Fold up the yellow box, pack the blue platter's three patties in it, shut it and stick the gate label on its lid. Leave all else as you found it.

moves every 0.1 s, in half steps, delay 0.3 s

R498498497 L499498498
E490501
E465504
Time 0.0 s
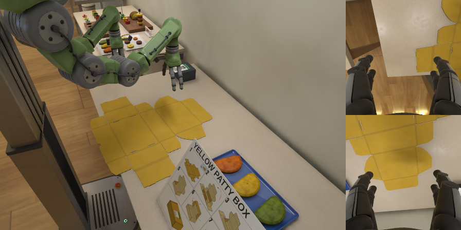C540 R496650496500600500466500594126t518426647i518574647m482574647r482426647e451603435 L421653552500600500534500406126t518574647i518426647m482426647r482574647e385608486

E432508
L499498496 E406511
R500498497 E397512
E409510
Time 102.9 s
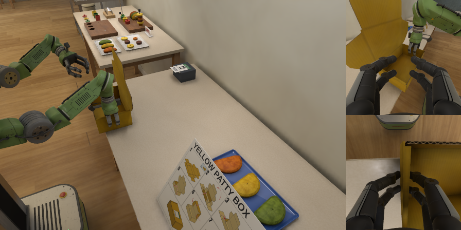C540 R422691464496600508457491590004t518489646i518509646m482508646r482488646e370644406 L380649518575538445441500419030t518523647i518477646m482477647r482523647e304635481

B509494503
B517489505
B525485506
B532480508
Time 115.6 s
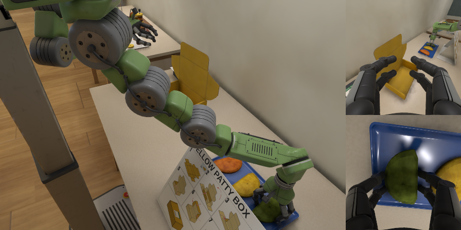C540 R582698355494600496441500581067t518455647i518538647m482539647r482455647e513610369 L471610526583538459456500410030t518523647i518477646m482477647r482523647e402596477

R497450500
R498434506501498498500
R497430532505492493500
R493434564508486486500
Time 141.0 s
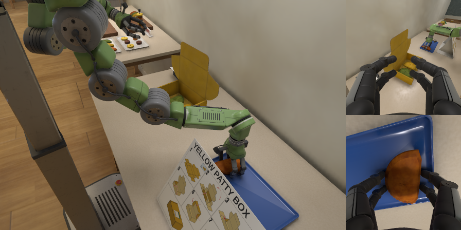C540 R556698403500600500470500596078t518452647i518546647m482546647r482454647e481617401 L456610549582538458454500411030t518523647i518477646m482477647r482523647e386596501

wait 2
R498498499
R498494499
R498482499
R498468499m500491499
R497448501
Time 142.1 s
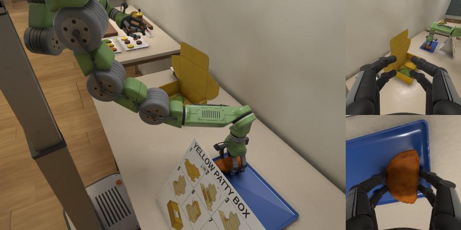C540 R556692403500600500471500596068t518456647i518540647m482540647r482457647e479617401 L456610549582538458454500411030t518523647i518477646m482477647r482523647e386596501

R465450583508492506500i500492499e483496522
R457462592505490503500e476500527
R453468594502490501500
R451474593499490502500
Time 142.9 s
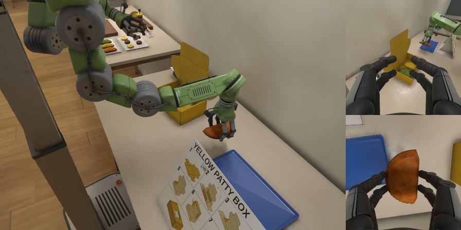C540 R546671429497600508462491592068t518456647i518539647m482540647r482457647e472614409 L456610549582538458454500411030t518523647i518477646m482477647r482523647e386595501

R447488592497492501500
R448488590497492501500
R448488590496490499500
R449490591497490498500
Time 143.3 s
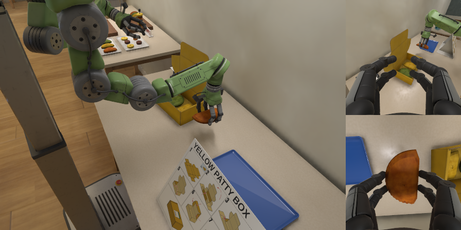C540 R534667451496600504455494589068t518456647i518539647m482540647r482457647e467613415 L456610549582538458454500411030t518523647i518477646m482477647r482523647e386595501

R448494593498492499500
R449498591500494500500
R451500593500494500500
R452506591499494497500
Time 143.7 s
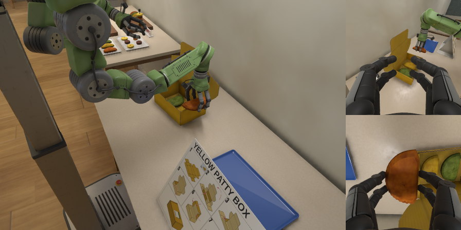C540 R523665471497600500449498586068t518456647i518539647m482540647r482457647e465611423 L456610549582538458454500411030t518523647i518477646m482477647r482523647e386595501

R455512590499494497500e498498552 Le500500500
R455520590502496497500
R462524583505498496500
R477516552
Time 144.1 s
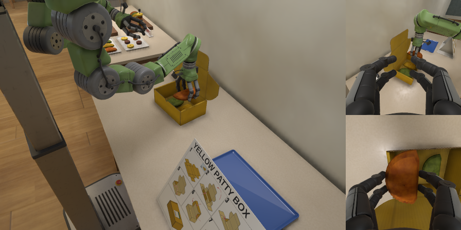C540 R513665491498600498445500583068t518456647i518539647m482540647r482457647e464608433 L456610549582538458454500411030t518523647i518477646m482477647r482523647e386595501

R491506516
hold
hold
hold
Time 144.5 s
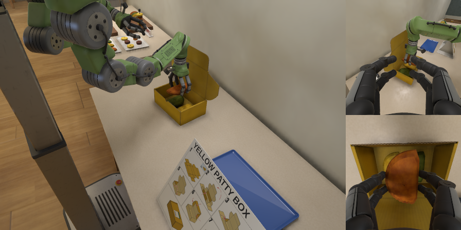C540 R505670508500600499443501582068t518456647i518539647m482540647r482457647e464607442 L456610549582538458454500411030t518523647i518477646m482477647r482523647e386595501

hold
R501498496
R499498494
hold
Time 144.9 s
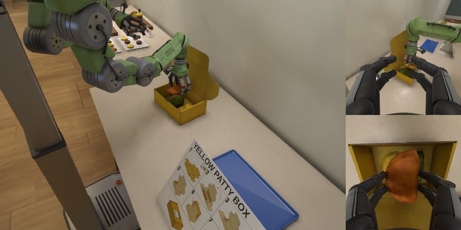C540 R505670508500600500443500582068t518456647i518539647m482540647r482457647e463608442 L456610549582538458454500411030t518523647i518477646m482477647r482523647e386595501

hold
hold
R503528499
R504562501
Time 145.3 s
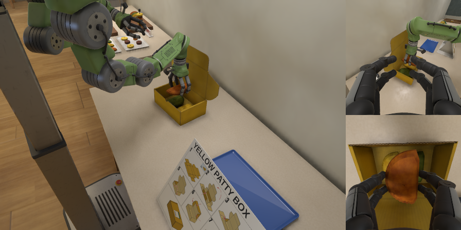C540 R505670507500600500443500582068t518456647i518539647m482540647r482457647e463608442 L456610549582538458454500411030t518523647i518477646m482477647r482523647e386595501

R506578502
R506574502
R503564499
R499552497
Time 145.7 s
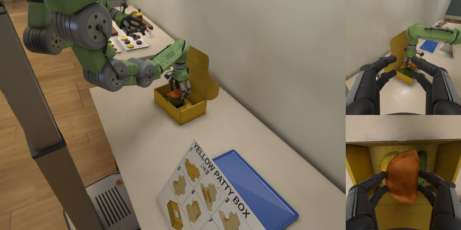C540 R506678507500600500443500582068t518456647i518539647m482540647r482457647e464609442 L456610549582538458454500411030t518523647i518477646m482477647r482523647e386595501

R499534497
R499520497t500503500i500494500m500494500r500510499
R499508497t500501500i500498500m500498500r500503500
Rt500499500i500501500m500501500r500499500
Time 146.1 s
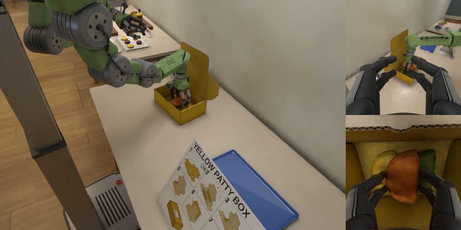C540 R506692508500600500443500582068t518456647i518539647m482540647r482457647e466611444 L456610549582538458454500411030t518523647i518477646m482477647r482523647e386595501

Rt500498500i500501500m500501500
Rt500498500i500502500m500502500r500498500
Rt500497500i500502500m500502500r500498500
Rt500495500i500506500m500506500r500495500
Rt500497500i500509500m500508500r500495500
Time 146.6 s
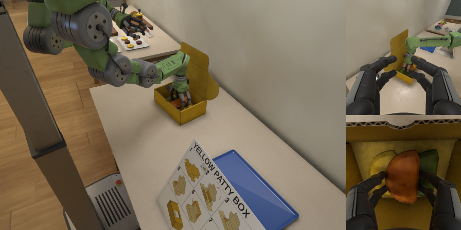C540 R506693508500600500443500582071t518454647i518541647m482542647r482455647e466611445 L456610549582538458454500411030t518523647i518477646m482477647r482523647e386595501

Rt500499500i500509500m500506500r500495500
Ri500507500m500503500
R499494497i500503500
R499470497i500499500
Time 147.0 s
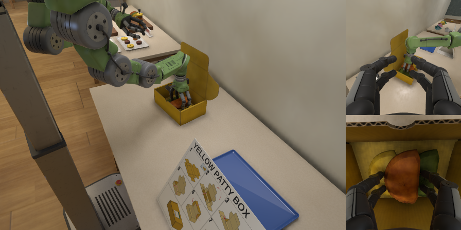C540 R506693508500600500443500582080t518450647i518546647m482547647r482452647e466611445 L456610549582538458454500411030t518523647i518477646m482477647r482523647e386595501

R499440497i500497500r500501500
R499410497r500502500
R502398494501502503500t500502500m500498500
R518406471503508514500t500508500i500493500m500492500r500507500
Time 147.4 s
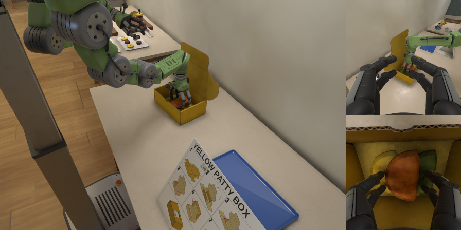C540 R506689508500600500443500582085t518451647i518551647m482549647r482449647e465611444 L456610549582538458454500411030t518523647i518477646m482477647r482523647e386595501

R533424445506516526500t500511500i500488500m500489500r500511500
R541434433510520531500i500488500m500488500r500511500
R542436435510520531500t500506500i500488500m500488500r500512500
R539436440510520531500t500508500i500488500m500488500r500512500
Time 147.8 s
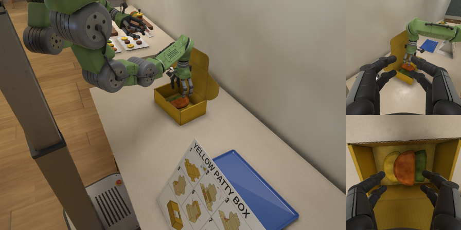C540 R508670504494600502447495585075t518455647i518547647m482545647r482453647e465608441 L456610549582537457454500411030t518523647i518477646m482477647r482523647e386595501

R537434446510520531500t500512500i500488500m500488500r500512500
R534436453508522530500t500512500i500489500m500494500r500512500
R533436459508522530500t500506500i500494500m500494500r500506500
R531436465511522530500t500502499i500498499m500498499r500502499
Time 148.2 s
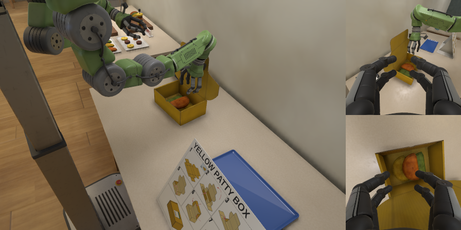C540 R516657492474596513463478590050t518466647i518532647m482531647r482467647e473601434 L456610549582538458454500411030t518523647i518477646m482477647r482523647e386595501

R530438470512524528500t500505498i500493498m500491498r500506498
R527438475512524528500t500503500i500499500m500498500r500502500
R524438483511524527500t500503499i500496499m500496499r500504499e536464483
R523438491512524525500t500505499i500492498m500493498r500508498e533478484
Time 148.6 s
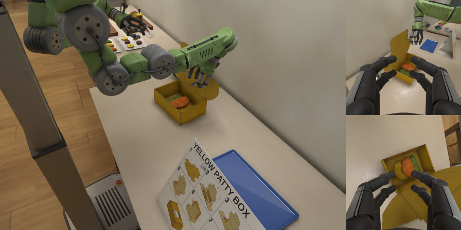C540 R523643484457587526484465592034t518474647i518524646m482525647r482475646e482591429 L456610549582538458454500411030t518523647i518477646m482477647r482523647e386595501

R518442498513524523500t500500501i500501501m500501501r500499501e527486485
R517440504513526523500t500498501m500503501r500497501e522492486
R516440509513526523500e519494486
R515442517514528522500e512502489 Le501500503
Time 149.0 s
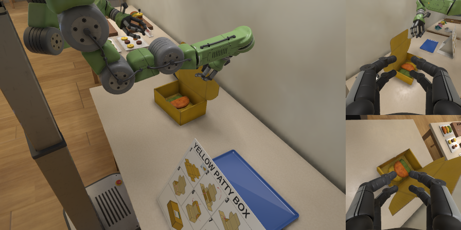C540 R528630482448574542509456589022t518480645i518518645m482518645r482482645e489583425 L456610549582538458454500411030t518523647i518477646m482477647r482523647e386596501

R512442525514528522500e506504492
R511446527514528522500e503506492
R510448528514528522500
R512452528512528521500
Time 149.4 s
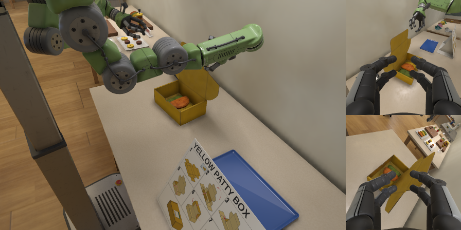C540 R532617486447561559534451581029t518477647i518522647m482522646r482477646e493582422 L456610549582538458454500411030t518523647i518477646m482477647r482523647e386596501

R515456525512530521500
R516464519511530522500
R520472514513528523500 L503500502
R525478505513526523500 L531504519497502493500
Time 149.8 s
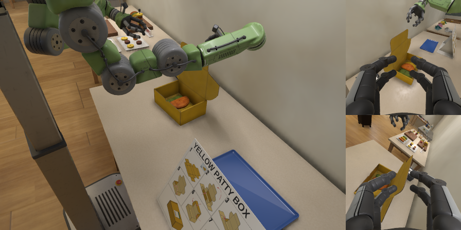C540 R535606493452547574557452567030t518477647i518522647m482523646r482477646e492583420 L456610549582538458454500411030t518523647i518477646m482477647r482523647e386596501

R530490499512526525500 L561508535494502488500
R536500490509526526500 L578510546493502485500
R540508481508526527500 L580510550495502487500
R544518472507524529500 L580508550495502487500
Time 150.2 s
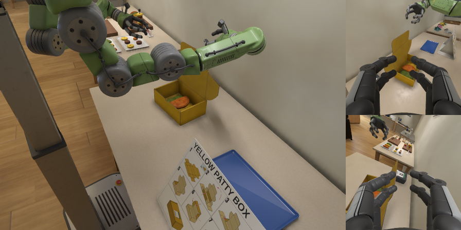C540 R540600495462532586576459549030t518477647i518522647m482523646r482477646e491585418 L461611551583535456453500412030t518523647i518477646m482477647r482523647e387597503

R548526462508522530500 L578506546493500485500
R552534453508520530500 L579508544493500485500
R556544444507518529500 L579510544496500485500
R557552438505518528500 L580508545496500485500
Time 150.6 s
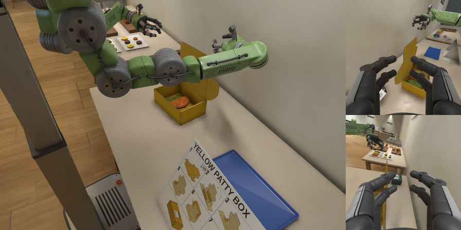C540 R550602491472521594591474532030t518477647i518522647m482523646r482477646e492588415 L478613562584524452450500413030t518523647i518477646m482477647r482523647e395598518

R555554438504516527500 L574508544495500487500
R534534461503510517500 L546504529
R510510485 L515500510
hold
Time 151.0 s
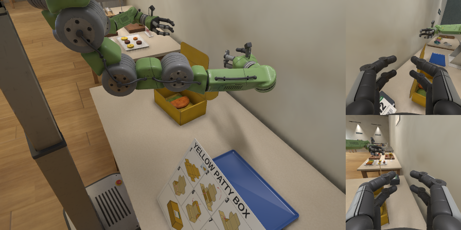C540 R563612480482511598598494519030t518477647i518522647m482523646r482477646e498590409 L495614571585512449449501414030t518523647i518477646m482477647r482523647e406595533

R491494499498500499500 L492496497
R494496498
hold
hold
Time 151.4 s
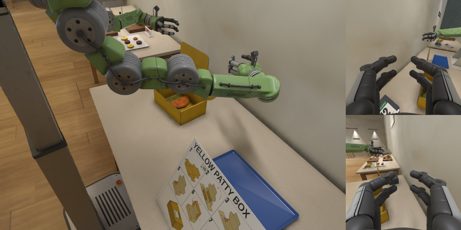C540 R566615476484509598599498516030t518477647i518522647m482523646r482477646e501590407 L499615574586510449449502414030t518523647i518477646m482477647r482523647e410592538

R501502503 L502500501
hold
Le504508505
hold
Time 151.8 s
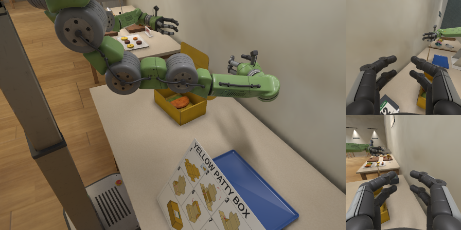C540 R566615476484510598599498516030t518477647i518522647m482523646r482477646e501589407 L499615574586510450449502414030t518523647i518477646m482477647r482523647e410592538

L497498498
hold
R497502501 L498502499
R497512501e506510502 L498512499e504508505
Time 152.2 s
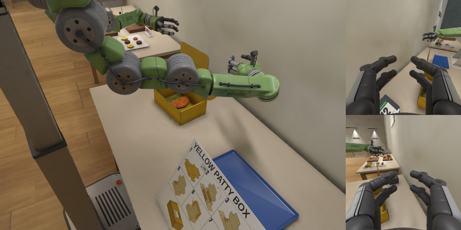C540 R566615477484510598599498516030t518477647i518522647m482523646r482477646e501590407 L499615574586510450449501414030t518523647i518477646m482477647r482523647e410593538

R498524499e506524502 L498524499e504524505
R497536498e506536502 L497536498e504536505
R497546498e506540502 L497544498e504540505
R497548498e506542502 L498548499e504542505
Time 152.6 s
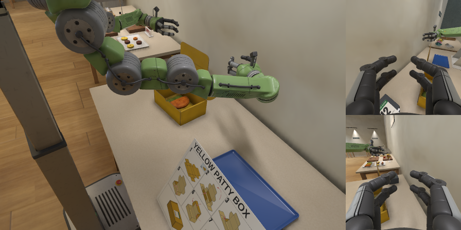C540 R566617477484510598599498516030t518477647i518522647m482523646r482477646e501590407 L499616575586510450449502414030t518523647i518477646m482477647r482523647e410593539

R498546499e506546502 L498546499e504544505
R498544499e506546502 L498544496e504544505
R496542499e504544501 L498542496e502542504
R496540499e504540501 L497540498e504540505
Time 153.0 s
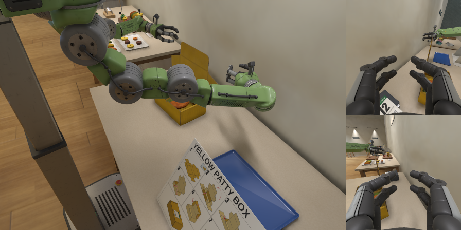C540 R566626477484510598599498516030t518477647i518522647m482523646r482477646e502599407 L499626575586510450449501414030t518523647i518477646m482477647r482523647e411602539

R497538498e506540502 L497538498e504540505
R498538499e506540502 L498538499e504540505
R498538499e504542501 L498538499e504542505
R497542501e503544502 L498542499e504542505
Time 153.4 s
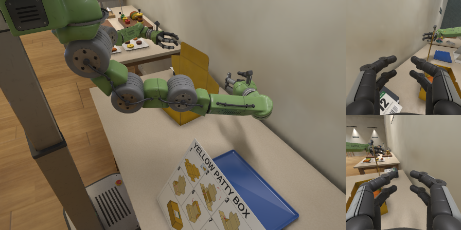C540 R566637477484510598599498516030t518477647i518522647m482523646r482477646e502608407 L499637574586510450449502414030t518523647i518477646m482477647r482523647e411611539

R497542498e504542501 L497542498e502542504
R497538498e504540501 L497538498e502540504
R497534498e504538501 L497534498e502538504
R497526498e502536501 L497526498e503536502
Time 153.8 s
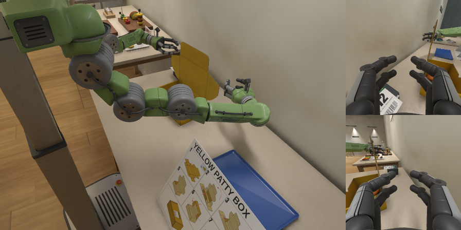C540 R566646477484510598599498516030t518477647i518522647m482523646r482477646e502618408 L499646575586510450449501414030t518523647i518477646m482477647r482523647e411620539

R497516498e502526501 L499516497e503526502
hold
hold
R497498501 L497498498
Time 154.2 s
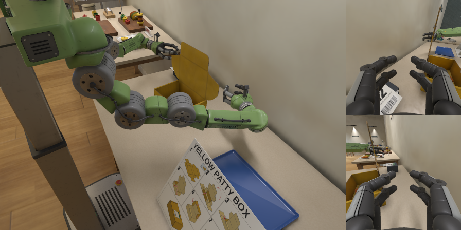C540 R566653477484510598599498516030t518477647i518522647m482523646r482477646e501626407 L499653575586510450449501414030t518523647i518477646m482477647r482523647e410629539

hold
hold
R492500512499490502500 L507502490498510499500
R486502527499482502500 L515502481498518499500
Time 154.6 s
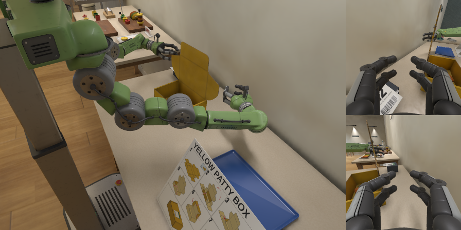C540 R566653477484510598599498516030t518477647i518522647m482523646r482477646e501627407 L499653574586510450449502414030t518523647i518477646m482477647r482523647e410630539

R486502534499478502500 L522504479499520502500
R486502531499478502500 L519504476499520502500
R482498512500486500500e509520511 L500500478e511514505
R474498489500498500500e470556494 L479498481e486544478
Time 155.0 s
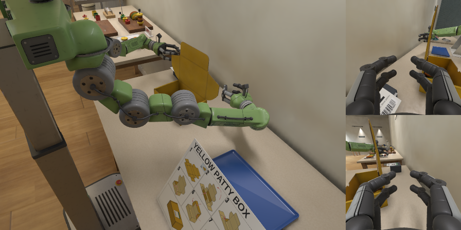C540 R564654481476510596597499524030t518477647i518522647m482523646r482477646e505625410 L501653572582509443442501418030t518523647i518477646m482477647r482523647e413628542

R463500472500510500500 L463500477500492500500
R461492466501518498500 L455494474501482498500
R453500466500526500500e396586475 L451502469500474500500
R447498471500534500500e376594476 L454500461500466500500e435578397
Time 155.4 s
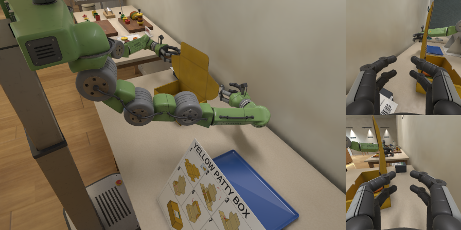C540 R561654482469510595595500531030t518477647i518522647m482523646r482477646e507628412 L501654569578510438437500422030t518523647i518477646m482477647r482523647e416630542

R438500481502536501500e365582480 L462500450498464499500r500502500e436578381
R431498494504538501500r500496502 L471500436498462499500
R431498509503536499500r500495502 L483500433498464499500r500505501
R434500518502532501500t500498501i500501500m500501500r500495502 L492500434499468497500t500503500r500505501
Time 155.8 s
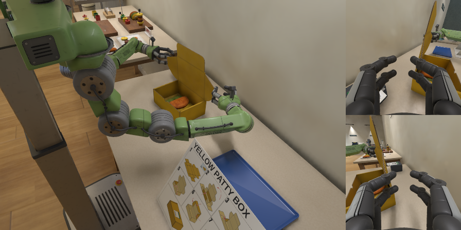C540 R552654476490512599599500511028t518478646i518522647m482523646r482481645e485644406 L492654562589511455455501411028t518521646i518477646m482477647r482519646e403644524

R446500526502522501500t500496500i500504499m500503500r500492501 L506500441499478497500t500505500i500497500m500497500r500509501
R458502537t500499500i500501500m500501500r500494501 L519502448t500501500i500499500m500499500r500506501
R475502543503494499500t500495500i500506500m500505500r500489501 L532502461498506499500t500505500i500494500m500494500r500511501
R489502544501478498500i500503500m500503500 L537502474498522499500i500497500m500498500r500507501
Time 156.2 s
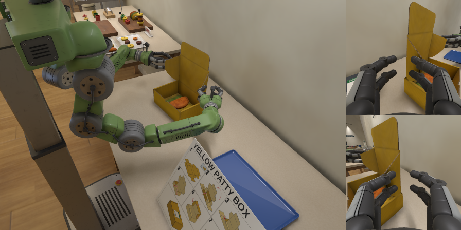C540 R538654477514511598599500486030t518476647i518523647m482523646r482478647e457654404 L489654549597510478478501402030t518524646i518477646m482477647r482522646e391654499

R501502537500468500500t500491500i500506500m500506500r500494499 L538502487500532500500t500510500i500493500m500494500r500507500
R510502531499464502500t500485500i500510500m500510500r500494499 L533500498500536500500t500515500i500490500m500490500r500507499
R512500525500462500500t500485500 L528500502500538500500t500514500m500491500r500505499
R510498524498462499500t500487500m500507500 L523498501502538501500t500512500r500503500
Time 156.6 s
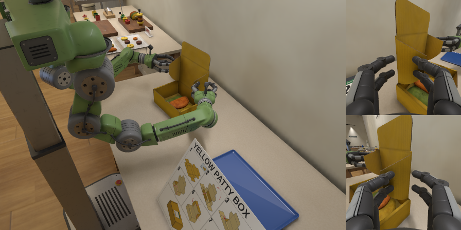C540 R534654486506510599600500494038t518473646i518527647m482527647r482468648e454655405 L495654542595509470470500405039t518527646i518473647m482472647r482532647e391655496

R504498522498462499500 L522496496502538501500
R500498522500462500500 L522496493502538501500t500504501
R495498521500464500500t500499500 L518498488500536500500t500501501
R491498520498466499500t500503501 L516498484500534500500i500503500m500503500r500496500
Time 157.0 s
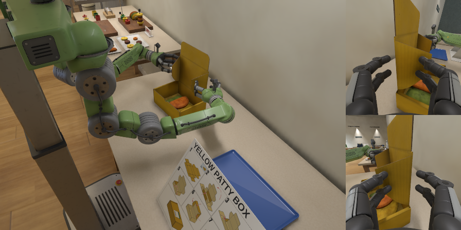C540 R536654492478510597598500522062t518458646i518536647m482536647r482464647e472650410 L501654542583510446445500416062t518542646i518464647m482464647r482537646e402650511

R484498520498470499500t500506500 L513498477502532501500t500490499i500513498m500513498r500487498
R479496520500472500500t500506500 L511496474503528499500t500483498i500522495m500522495r500478495
R483496515500480500500t500504500r500499500 L508496478500520500500t500480496i500522494m500522494r500478494
R490496508t500505500i500491499m500491499r500509499 L503498488t500502501i500489502m500489502r500510502
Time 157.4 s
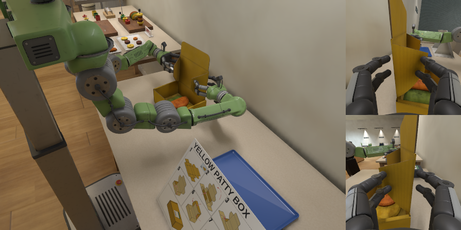C540 R534654496453510588588500547063t518457647i518537647m482537647r482464646e488641417 L505654539566509425425500434063t518543647i518465647m482465647r482535647e414642524

R494498501498498499500t500506500i500490499m500490499r500510499 Li500480504m500480504r500519503
Rt500501500i500502500m500501500r500499500 Li500475503m500476503r500523503
Rr500494501 Li500491500m500491500r500516500
Ri500507501r500493501 Lt500501500i500500499m500500499r500502500
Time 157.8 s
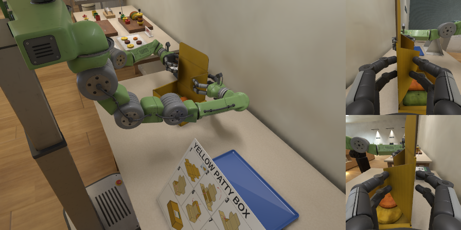C540 R531654499443510582582500557054t518463646i518533646m482533646r482467646e494636421 L506654535556509418418500443039t518530645i518475645m482475645r482526645e421636528

Ri500503500 L498500499i500504500m500503500r500496500
Rr500499500 Lr500493500
R497498498
Rr500501500 L497498498m500501500
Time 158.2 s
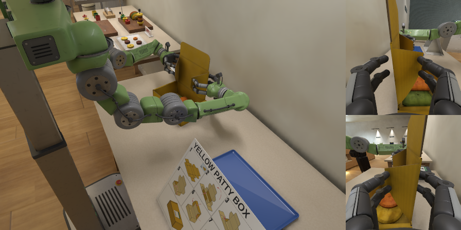C540 R531654498443510582582500557058t518463646i518537647m482536646r482463647e494636421 L506654535557510418418500443061t518537647i518461646m482461646r482543647e421636528

hold
hold
R496498499503500495500i500497500m500497500r500503500 L495500497503500495500i500503500m500503500r500497500
R494498498507500490500t500502500r500504499 L495498494508500491500t500498500
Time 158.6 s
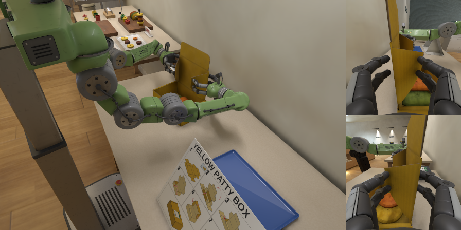C540 R531654498443510582582500557058t518463646i518537647m482536646r482463647e494636421 L506654535557510418418500443059t518537647i518463647m482463647r482537647e420636528

R493498495508498488500t500506500i500491499m500491499r500509499 L493498493510498490500t500493499i500509499m500509499r500491499
R493498495508498488500 L494498491508498488500
R493498495508500491500t500507499i500491499m500492499r500509499 L494498491507498490500t500493499i500509499m500509499r500491499
R493498495508500491500t500507499i500489499m500492499r500510499 L495498494507498490500t500494499i500508499m500507499r500491499
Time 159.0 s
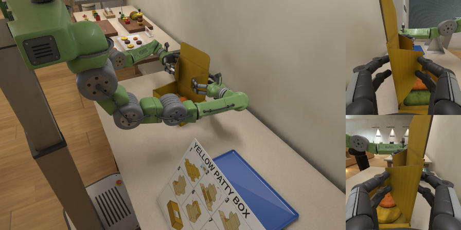C540 R531654498443510582582495557055t518464646i518535647m482534646r482465647e494637421 L505654535557510419418506443056t518536647i518465647m482465647r482535647e420637527

R493498495508498488500t500508499i500488498m500491499r500511498 L495498494508500488500t500494500i500508499m500506500r500492499
R493496495508498488500t500508499i500488498m500490498r500512498 L493496493508500488500t500494500i500507499m500505500r500492499
R493496495508498488500t500509499i500487497m500489498r500513497 L493496493508498488500t500495500i500507499m500505500r500492499
R492498494508500488500t500509498i500486496m500489497r500513496 L493498493506498487500t500495499i500507499m500505499r500492499
